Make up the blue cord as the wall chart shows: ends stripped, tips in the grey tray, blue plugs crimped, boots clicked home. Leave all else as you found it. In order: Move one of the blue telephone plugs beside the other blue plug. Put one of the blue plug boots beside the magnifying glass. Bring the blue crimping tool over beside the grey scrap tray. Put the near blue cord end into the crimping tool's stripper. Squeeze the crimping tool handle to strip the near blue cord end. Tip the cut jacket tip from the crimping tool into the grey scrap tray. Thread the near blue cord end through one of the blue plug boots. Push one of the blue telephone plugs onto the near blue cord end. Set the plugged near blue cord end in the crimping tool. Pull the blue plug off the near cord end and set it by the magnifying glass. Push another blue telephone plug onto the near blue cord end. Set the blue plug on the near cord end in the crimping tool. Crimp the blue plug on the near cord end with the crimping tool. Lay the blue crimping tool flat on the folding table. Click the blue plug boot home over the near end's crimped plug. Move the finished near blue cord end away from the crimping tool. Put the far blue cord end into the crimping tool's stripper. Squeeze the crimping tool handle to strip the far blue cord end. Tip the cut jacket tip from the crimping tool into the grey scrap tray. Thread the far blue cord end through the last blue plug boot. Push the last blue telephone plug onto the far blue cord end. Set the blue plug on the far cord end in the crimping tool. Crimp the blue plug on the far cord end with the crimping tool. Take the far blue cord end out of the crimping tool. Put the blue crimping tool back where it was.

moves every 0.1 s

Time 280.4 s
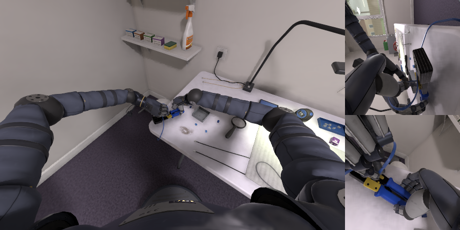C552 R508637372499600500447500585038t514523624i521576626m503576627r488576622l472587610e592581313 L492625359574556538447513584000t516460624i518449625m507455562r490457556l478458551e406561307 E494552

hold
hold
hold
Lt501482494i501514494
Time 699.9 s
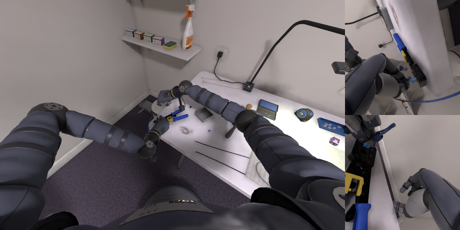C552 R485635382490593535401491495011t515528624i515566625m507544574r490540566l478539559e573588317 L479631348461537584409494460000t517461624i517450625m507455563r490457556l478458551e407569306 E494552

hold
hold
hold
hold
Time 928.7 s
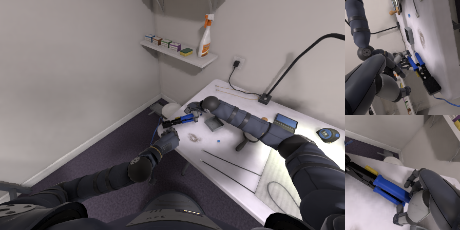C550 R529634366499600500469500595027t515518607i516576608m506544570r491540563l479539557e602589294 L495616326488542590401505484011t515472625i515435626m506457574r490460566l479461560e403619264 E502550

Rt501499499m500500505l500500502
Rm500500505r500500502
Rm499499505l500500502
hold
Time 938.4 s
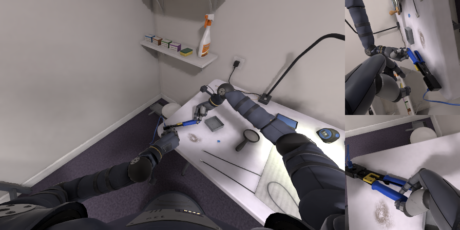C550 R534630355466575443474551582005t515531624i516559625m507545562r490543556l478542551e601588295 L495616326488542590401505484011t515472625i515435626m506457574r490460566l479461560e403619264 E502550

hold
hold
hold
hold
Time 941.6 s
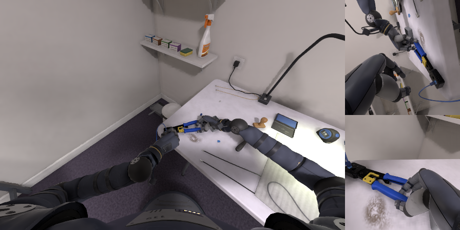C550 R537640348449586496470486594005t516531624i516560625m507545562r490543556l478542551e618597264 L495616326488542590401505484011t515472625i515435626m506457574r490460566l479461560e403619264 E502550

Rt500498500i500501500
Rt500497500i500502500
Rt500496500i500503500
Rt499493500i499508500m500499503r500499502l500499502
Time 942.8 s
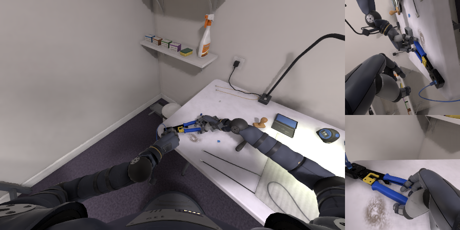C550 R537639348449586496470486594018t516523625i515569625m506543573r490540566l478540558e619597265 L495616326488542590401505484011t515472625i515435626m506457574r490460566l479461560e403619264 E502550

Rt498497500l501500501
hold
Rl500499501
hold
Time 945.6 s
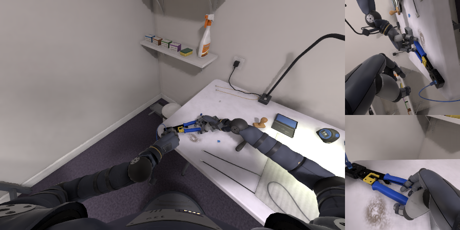C550 R537640348449586496470486594018t515523624i515570625m507544574r490540566l478539559e619597265 L495616326488542590401505484011t515472625i515435626m506457574r490460566l479461560e403619264 E502550

Rt497499501
hold
hold
hold
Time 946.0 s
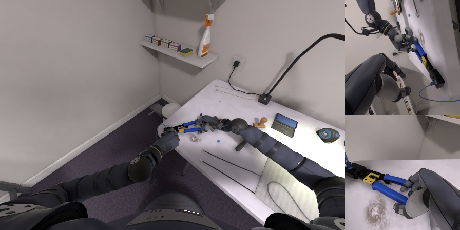C550 R537639348449586496470486594018t515523625i515570625m507544574r490540566l478539559e619597265 L495616326488542590401505484011t515472625i515435626m506457574r490460566l479461560e403619264 E502550

Rt498498500
hold
hold
hold
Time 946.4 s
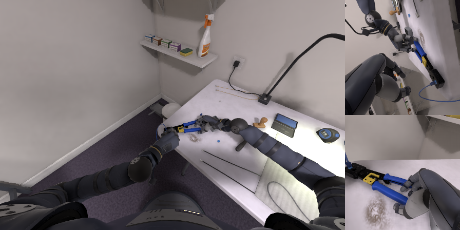C550 R537639348449586496470486594018t515523625i515570625m507544574r490540566l478539559e619597265 L495616326488542590401505484011t515472625i515435626m506457574r490460566l479461560e403619264 E502550

hold
hold
R500497500t499504500i500496500 L499509504499500500500
R500492500499500500500t500505499i501496499r500500499 L498518508498499500500
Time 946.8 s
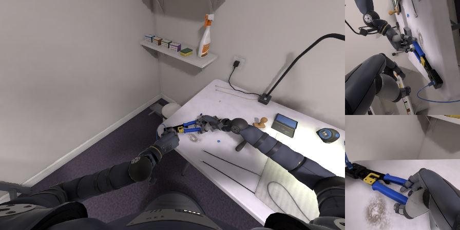C550 R537639348449586496469487594015t514525625i515567625m507544574r490540566l478539559e619597265 L495619327488543590401505484011t515472625i515435626m506457574r490460566l479461560e403619263 E502550

R501485502494504502500t501510498i501491498m500500497r500500497l501501498 L497522510
R501481503488507503500t502513497i502488497l501501497 L497520511499499500500
R501476505486508504500t500499501i499502501m500500501r500500501l500500501 L496519512498499499500
R500472506485508504500t500501500i499500500m500500501r500500501l500500501e500489515 L496519513498499499500
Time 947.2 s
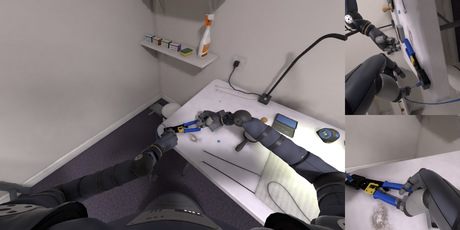C550 R537630349444582487479502598005t515532623i516562624m507543573r490540565l479539559e619595268 L493628332486545588402505482011t515472625i515435626m506457574r490460566l479461560e402618262 E502550

R501471507484508504500t500494502i499506502m499500502r500500502l500500502 L497517515498499500500
R501471507484509504500 L497514517498499500500
R501471507485509503500m500500501 L497510516
R502471508485508503500 L497507513
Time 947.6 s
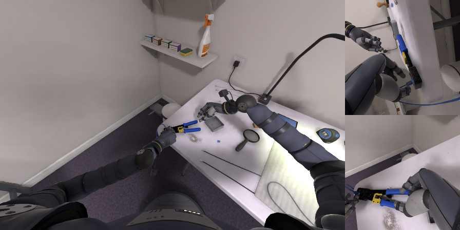C550 R537617352437574476492524597010t515529625i516565626m506544574r490540566l479539560e618591275 L492634339485547587402505481011t515472625i515435626m506457574r490460566l479461560e402618264 E502550

R502471508485508504500 L498506510
R501471508485508504500 L499505508
R502471507485508504500
R502473505486508503500 L500500501
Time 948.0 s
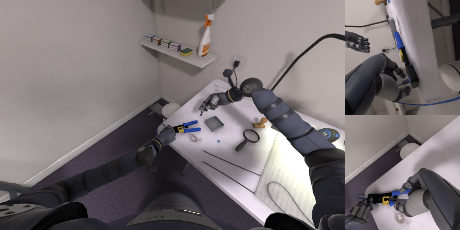C550 R538604355429563469501545589010t515528625i516565626m506544574r490540566l479539560e615586282 L491636342485547587402505481011t515472625i515435626m506457574r490460566l479461560e402618265 E502550

R500483502491505502500
hold
R500500500
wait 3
L500501500t500495500i501507500
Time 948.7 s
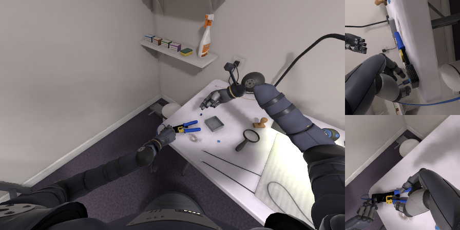C550 R538601355428561468503550587010t515528625i516565626m506544574r490540566l479539560e615584285 L491635342485547587402505481011t515472625i515435626m506457574r490460566l479461560e402617265 E502550

hold
L500501500t500495500i501507500
Lt499495500i500507500
Lt499495500i500507500
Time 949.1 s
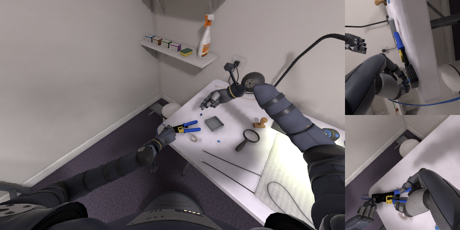C550 R538601355428561468503550587010t515528625i516565626m506544574r490540566l479539560e615584285 L491636342485547587402505481002t515466625i516442626m506457574r490460566l479461560e402618265 E502550

Lt500495500i501506499
Lt501498500
Lt501493497i502511496m500500499r500500499l500500499
Lt502486495i503517494m500500497r500500497l501500497
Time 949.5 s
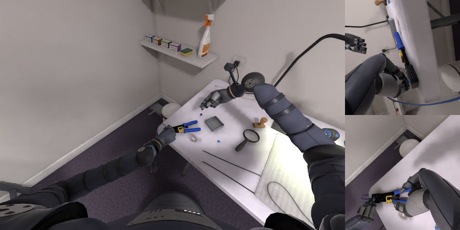C550 R538601355428561468503550587010t515528625i516565626m506544574r490540566l479539560e615584285 L491636342485547587402505481000t515464625i517446626m506457574r490460566l479461559e402618265 E502550

Lt502482493i503520492
Lm500500497r500500497l501499497
Lm500500497r500500497l501500497
Li502520492m500500497r500500497l500500498
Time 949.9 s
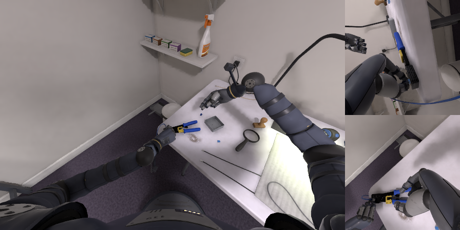C550 R538601355428561468503550587010t515528625i516565626m506544574r490540566l479539560e615584285 L491636342485547587402505481000t515462624i518447626m506457570r491460562l479461555e402618265 E502550

L499500499m500500497r500500497l500500498
hold
Li503518492m500500497r499499497l500499498
hold
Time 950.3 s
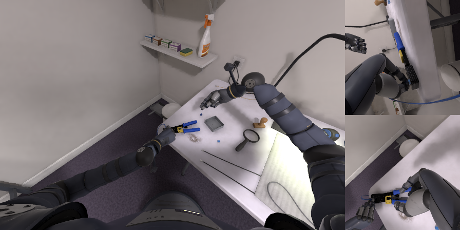C550 R538601355428561468503550587010t515528625i516565626m506544574r490540566l479539560e615584285 L491636342485547587402505481000t515463624i516448626m506457567r490460559l479460553e402618265 E502550

Lt503482493m500500497
L500499500i503518493m500499498r500499499l500499499
R500500500 L500497500
L500495500
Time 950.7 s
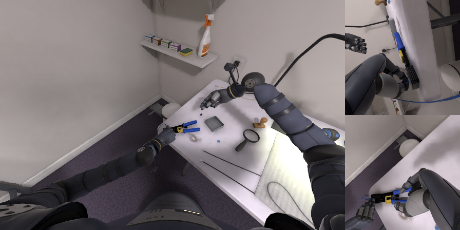C550 R538601355428561468503550587010t515528625i516565626m506544574r490540566l479539560e615584285 L491635342485547587402505481000t516462624i519447626m506456564r490459557l478459552e401617265 E502550

L499493500t502483494i500520492m500499499r500499499l500499499
L499489500
L499486499
L500485500497497498500
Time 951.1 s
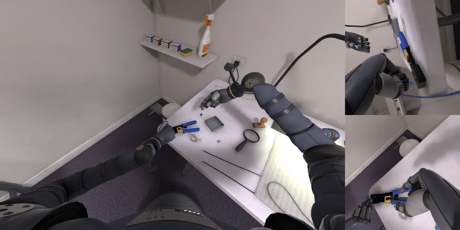C550 R538601355428561468503550587010t515528625i516565626m506544574r490540566l479539560e615584285 L491631342485547587402505481000t513463624i520449626m506455563r490458556l478458551e401616266 E502550

L501485501492492495500t507482494i500517493r500499500
L502485502489489493500
L502485502488489492500t509481493i501516493
L502486502488489492500i502515494
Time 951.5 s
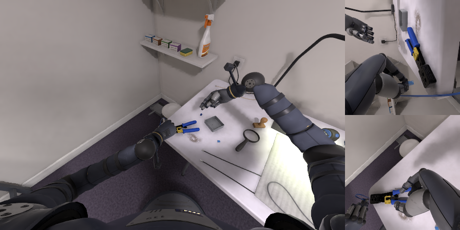C550 R538601355428561468503550587010t515528625i516565626m506544574r490540566l479539560e614584285 L491625342479561577406510467000t513464625i517449625m506455563r490457556l478458551e407619270 E502550

L503486503488489492500e521504515
L504486503488489492500
L505486504487488492500
L505487504487488492500
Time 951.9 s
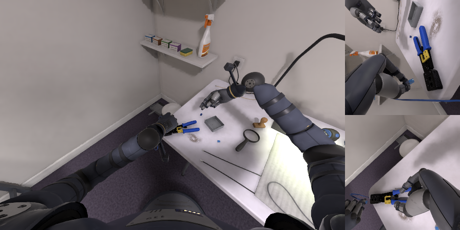C550 R538601355428561468503550587010t515528625i516565626m506544574r490540566l479539560e615584285 L493620343476576560415513449000t516465625i517450625m506455563r490457556l478458551e417620276 E502550

L505487505488489492500i502513494
L506488505488489492500
L506488505488489492500
L507489505488489492500e523494518
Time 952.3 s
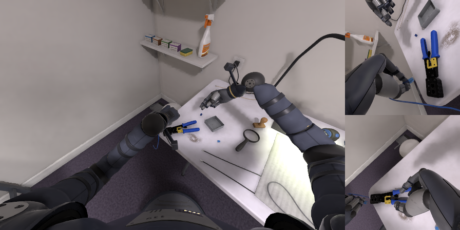C550 R538601355428561468503550587010t515528625i516565626m506544574r490540566l479539560e615584285 L495615344478589540427512433000t517464625i516448626m506455563r490457556l478458551e429621282 E502550

L507489506488489493500t502480492i503517493e514487524
L507489507488489493500e508483527
L507490507488489492500e504481526
L507491506488489492500t503483494i500520492e502481524
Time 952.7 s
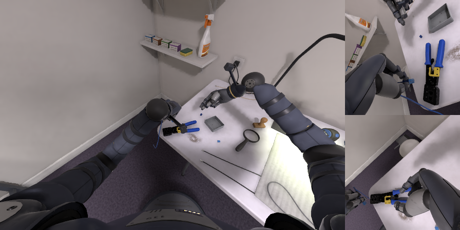C550 R538601355428561468503550587010t515528625i516565626m506544574r490540566l479539560e615584285 L499611346484597520440506420000t515461624i521447626m506455563r490457556l478458551e433614293 E502550

L507491506488488492500e502481523
L508492506487489492500e502481521
L508492507487489492500t505481493i503516493e501481519
L508493507488489491500e499481517
